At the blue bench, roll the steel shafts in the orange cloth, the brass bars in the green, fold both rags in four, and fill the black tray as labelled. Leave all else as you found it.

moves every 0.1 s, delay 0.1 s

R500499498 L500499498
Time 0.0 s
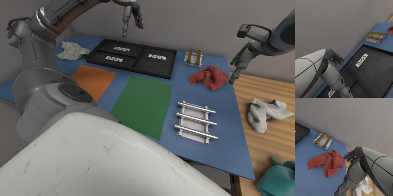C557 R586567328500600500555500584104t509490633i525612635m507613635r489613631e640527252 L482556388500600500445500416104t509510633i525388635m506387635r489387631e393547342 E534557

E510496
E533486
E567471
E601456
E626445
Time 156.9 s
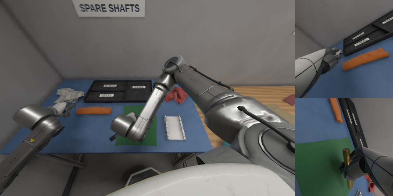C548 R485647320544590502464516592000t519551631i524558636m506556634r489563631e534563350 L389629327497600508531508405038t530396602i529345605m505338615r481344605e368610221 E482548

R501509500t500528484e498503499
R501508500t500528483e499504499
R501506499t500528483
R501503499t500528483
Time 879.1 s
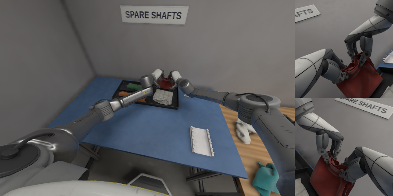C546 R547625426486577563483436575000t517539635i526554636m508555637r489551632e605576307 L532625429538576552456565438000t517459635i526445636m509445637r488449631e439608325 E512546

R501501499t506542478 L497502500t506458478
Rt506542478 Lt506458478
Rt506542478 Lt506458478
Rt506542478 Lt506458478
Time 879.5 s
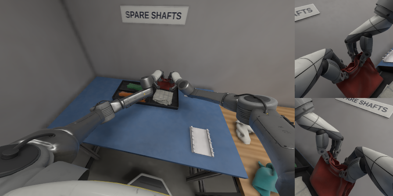C546 R547627427486576563483436575000t517539635i526554636m508555637r489551632e604577307 L532627430538576552456565438000t517459635i526445636m509445637r488449631e440609324 E512546

Rt506542478 Lt506458478
Rt506542478 Lt506458478
Rt506542478 Lt506458478
Rt506542478 Lt506458478
Rt506542478 Lt506458478
Rt506542478 Lt506458478
Rt506542478 Lt506458478
R500499497t506542478 L497499498t506458478
R500500496t506542478 L497500497t506458478
R500501493t506542478 L496502495t506458478
R499502491t506542478 L496503492t506458478
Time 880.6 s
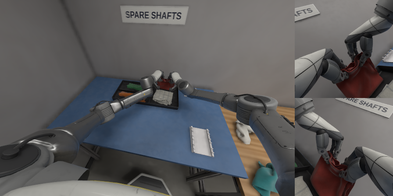C546 R546627426486576563483435575000t517539635i526554636m508555637r489551632e605577307 L531627429538576553456565438000t517459635i526445636m509445637r488449631e440609324 E512546

R499504488t506542478 L495505489t506458478
R499505486501500500500t506542478 L495506487501500500500t506458478
R499506484502500500500t506542478 L495507486502500500500t506458478
R498507484502500500500t506542478 L495507486502500499500t506458478
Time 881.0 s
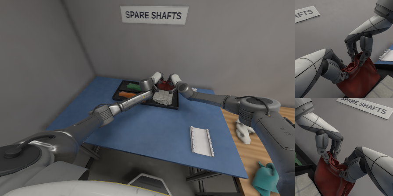C546 R546629422485576563483435574000t517539635i526554636m508555637r489551632e607578306 L530629425538576553456565438000t517459635i526445636m509445637r488449631e438612321 E512546

R498507484502500500500t506542478e503507496 L494507486t506458478
R498507485502500500500t506542478 L494507486502500499500t506458478
R498507485502500500500t506542478 L494508486502500499500t506458478
R499508485502500500500t506542478 L495509486502500499500t506458478
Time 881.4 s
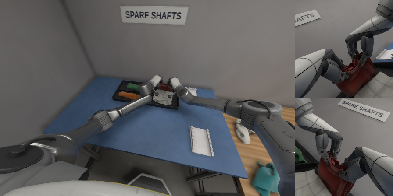C546 R545633416485574566484433572000t517539635i526554636m508555637r489551632e609580303 L529632419539574555457567440000t517459635i526445636m509445637r488449631e437618316 E512546

R499508485502500500500t506542478 L495508486502500499500t506458478
R498508485502500500500t506542478 L495508486502500499500t506458478
R498507485503500500500t506542478 L494508486502500498500t506458478
R498508485503500501500t506542478e502509494 L494508486502499498500t506458478
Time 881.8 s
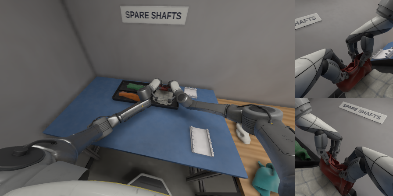C546 R543637410485572568484430570000t517539635i526554636m508555637r489551632e611585300 L528636413541572557458570442000t517459635i526445636m509445637r488449631e437626307 E512546

R498507485t506542478 L495509486502499499500t506458478
R498508485502500500500t506542478 L495508486502500499500t506458478
R498508485502500500500t506542478 L495508486502500499500t506458478
R498508485502500500500t506542478 L495508486502500499500t506458478
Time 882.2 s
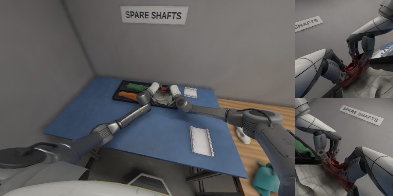C546 R542640405484569570485428568000t517539635i526554636m508555637r489551632e612589298 L527640408542569558460572443000t517459635i526446636m509445637r488449631e438632300 E512546

R498508485502500500500t506542478 L495508486t506458478
R498507485502500500500t506542478 L495508486502500499500t506458478
R498506486t506542478 L495507487t506458478
R498505488501500500500t506542478e501503497 L495506489t506458478
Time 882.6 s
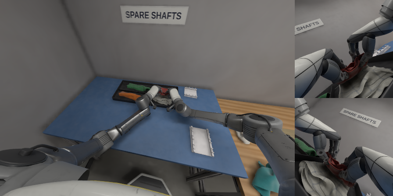C546 R541643399484568572485426566000t517539635i526554636m508555637r489551632e614592295 L526643403543568560461574445000t517459635i526445636m509445637r488449631e439637292 E512546

R499503491t506542478 L496504491t506458478
R499502493501500500500t506542478 L496502494501500500500t506458478
Rt506542478 Lt506458478
R500500497t506542478 L497500498t506458478
